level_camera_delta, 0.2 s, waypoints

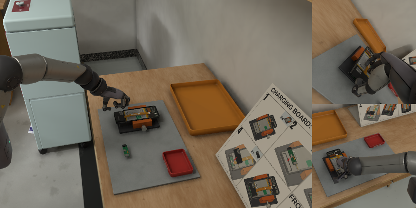R -137 691 932, 5 100 1, 97 -5 26, 26, tips 13 13 90, 13 66 92, 5 37 62, -8 34 56. Base. Camera 1574, 1 58 81, 100 -1 0

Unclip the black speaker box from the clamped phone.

R505505498500500500501t500500500i500500500m500500500r500500500 B500500500
